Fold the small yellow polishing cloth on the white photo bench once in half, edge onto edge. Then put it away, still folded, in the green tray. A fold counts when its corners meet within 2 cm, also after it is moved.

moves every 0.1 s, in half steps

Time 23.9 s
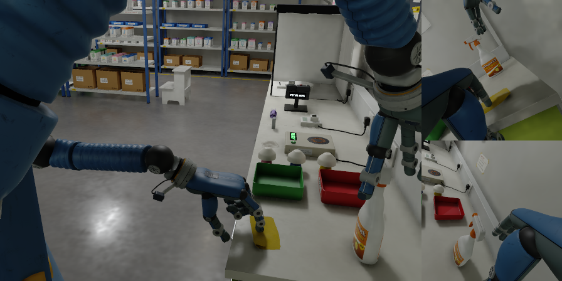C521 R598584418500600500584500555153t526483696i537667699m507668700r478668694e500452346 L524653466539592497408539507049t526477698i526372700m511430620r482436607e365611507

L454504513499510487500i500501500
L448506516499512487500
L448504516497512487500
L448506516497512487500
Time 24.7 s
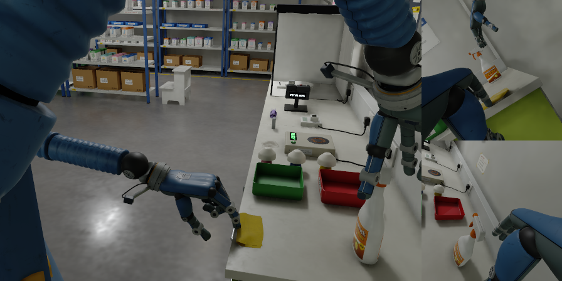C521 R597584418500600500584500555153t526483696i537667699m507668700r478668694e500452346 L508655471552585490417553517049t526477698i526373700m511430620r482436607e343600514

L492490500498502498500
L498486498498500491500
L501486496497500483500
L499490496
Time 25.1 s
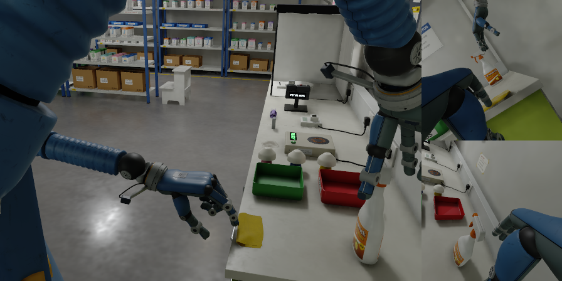C521 R598584418500600500584500555153t526483696i537667699m507668700r478668694e500452346 L508654472556582488420557517049t526477698i526373700m511430620r482436607e341600514

hold
hold
hold
hold
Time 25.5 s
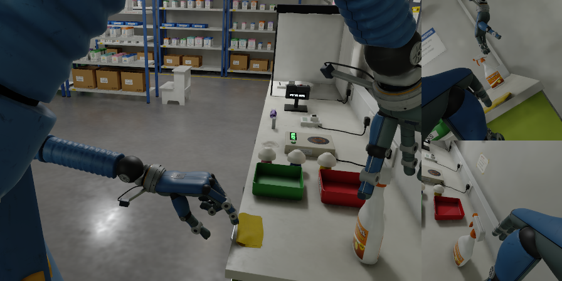C521 R597584418500600500584500555153t526483696i537667699m507668700r478668694e500452346 L508653472558580488422560517049t526477698i526373700m511430620r482436607e340601512

L512494492500498498500
L523492486500496498500
L534494483500494500500
L538502483500492500500
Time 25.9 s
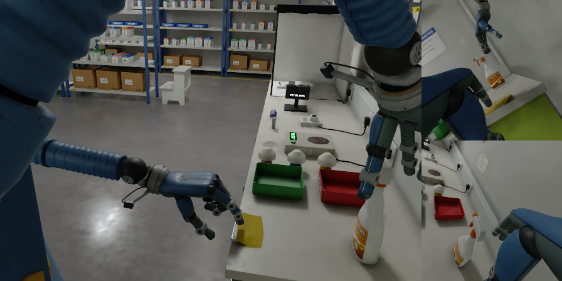C521 R597584418500600500584500555153t526483696i537667699m507668700r478668694e500452346 L511653470559580489422560515049t526477698i526373700m511430620r482436607e342605510

L533508487
L525516489500494500500
L516514493
L507514495
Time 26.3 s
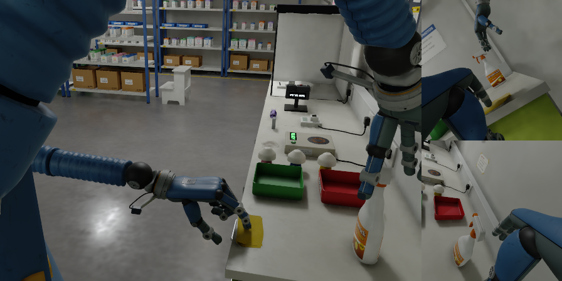C521 R598584418500600500584500555153t526483696i537667699m507668700r478668694e500452346 L517655469559580490421560513049t526477698i526373700m511430620r482436607e346612505

L500508498
L494506499
L487500501500502498500
L481500504502504500500
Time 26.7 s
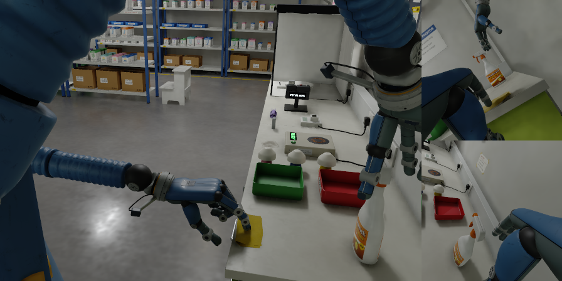C521 R597584418500600500584500555153t526483696i537667699m507668700r478668694e500452346 L516657469560580490421560513050t526477698i526372700m511430620r482436607e345612504

L474500505502506500500
L473498504500508500500
L474498505i501502500
L478498506500506502500
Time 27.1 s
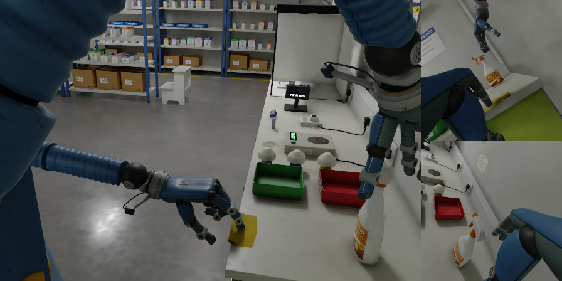C521 R597584418500600500584500555153t526483696i537667699m507668700r478668694e500452346 L512657470560579489422561516050t526477698i526372700m511430620r482436607e342607509

Li500503500
L494498501
hold
hold
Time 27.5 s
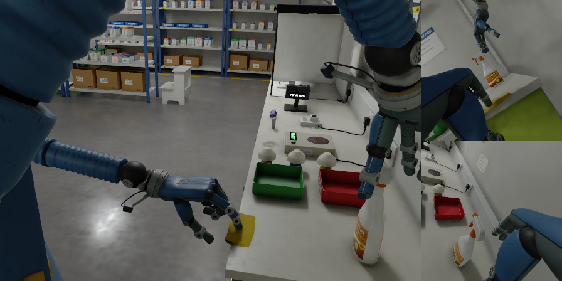C521 R597584418500600500584500555153t526483696i537667699m507668700r478668694e500452346 L510657471559580488422560517050t526477698i526372700m511430620r482436607e342604511

Li501504499
L496498497
L494498499
L492496498i500503500
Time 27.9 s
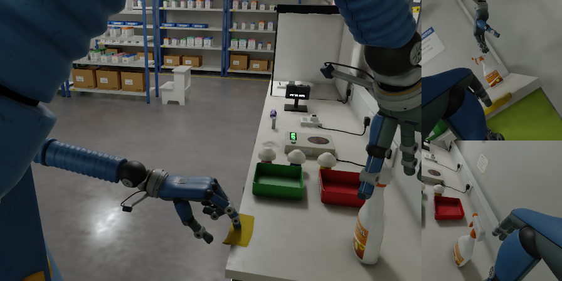C521 R597584418500600500584500555153t526483696i537667699m507668700r478668694e500452346 L510657471559580488422560517049t526477698i527374699m511430620r482436607e342604511

L494492499
L496488497499500496500i500502501
L499486496497500485500
L499488496497500483500i500499500
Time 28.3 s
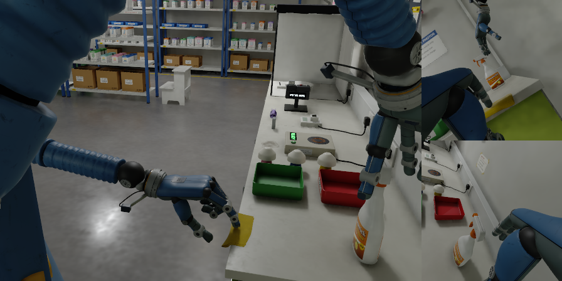C521 R597584418500600500584500555153t526483696i537667699m507668700r478668694e500452346 L510655471561578487424563517048t526477698i527376700m511430620r482436607e340604511

L498492498499500487500i500498500
L500494498
hold
hold
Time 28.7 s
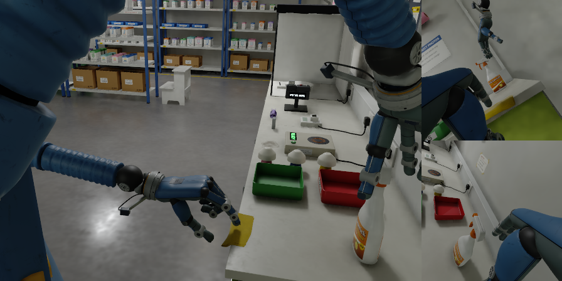C521 R597584418500600500584500555153t526483696i537667699m507668700r478668694e500452346 L510654471565574486427567516049t526477698i527374700m511430620r482436607e339606509

hold
L503498496498500491500t500494500i500505500
L507502495496502481500e513510495
L509506496493502474500t500495500i500505500
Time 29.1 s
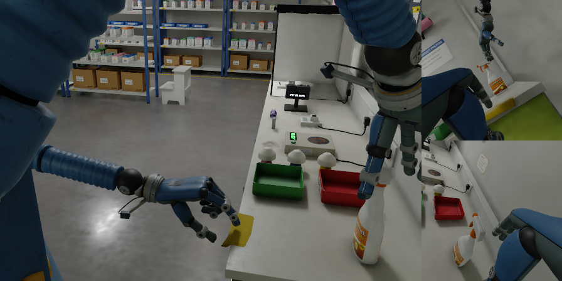C521 R597584418500600500584500555153t526483696i537667699m507668700r478668694e500452346 L511655470570570484432572516042t527472698i527378700m511430620r482436607e339607508

L510506500494502472500t500496500i500505500e529498508
L510504500493502474500t500496500i500505500e538492516
L512502500495502474500t500495500i500505500e543492517
L511504498495504476500t500494500i500505500e543500507
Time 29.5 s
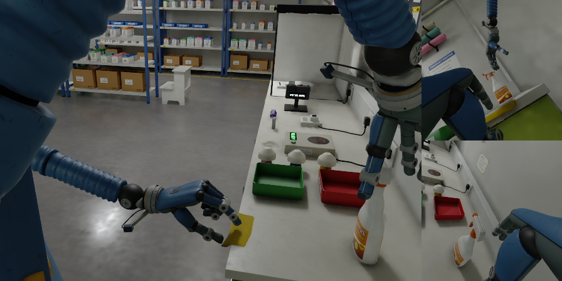C521 R597584418500600500584500555153t526483696i537667699m507668700r478668694e500452346 L513655470580558481444582513035t527468698i527383700m511430620r482436607e343607509

L511502498495504476500t500494500i500506500e543510499
L509500496495504476500t500494500i501506500e548512496
L509502494493504474500t500495500i501506500e554512497
L511500496495502474500t500496500i501506500
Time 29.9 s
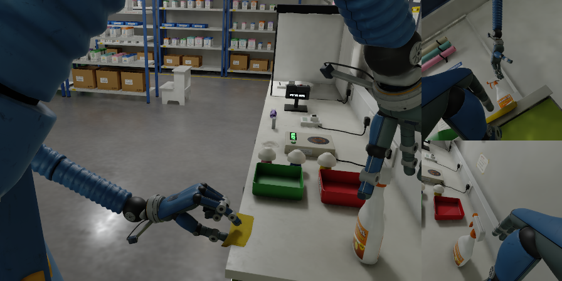C521 R597584418500600500584500555153t526483696i537667699m507668700r478668694e500452346 L515655470588541476460591511023t526459698i528391700m511430620r482436607e349608509

L511500496495502476500t500497500i500505500
L507496497497502485500t500497500i500505500
L503492496t500497500i500505500
L498490498t500496500i501506500
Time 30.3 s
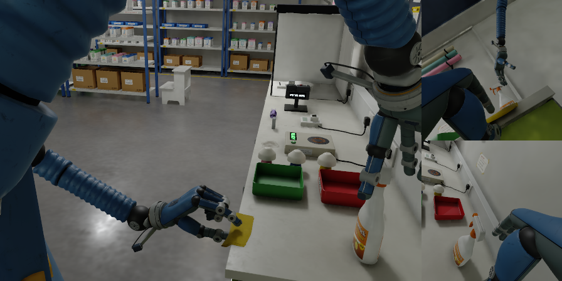C521 R597584418500600500584500555153t526483696i537667699m507668700r478668694e500452346 L517654470591532475469595509016t527456698i528397700m511430620r482436607e355611507

L496490497t500496500i501506500
L496490499t500496500i501506500
L496490499t499496500i500505500
L498488500t499496500i500505500
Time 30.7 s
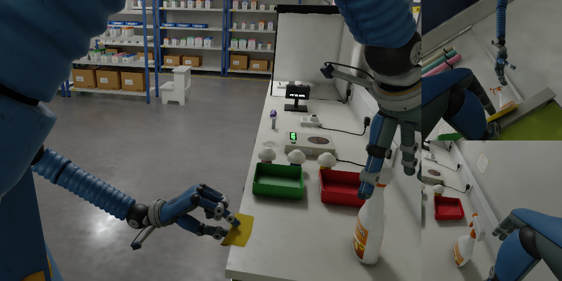C521 R597584418500600500584500555153t526483696i537667699m507668700r478668694e500452346 L516653470591533475468594509007t526451698i529405700m511430620r482436607e354610507

L498488498t500496500i500505500
L496488497t500496500i500506500
L496490497t500496500i501506500
L496492499t500496500i501506500
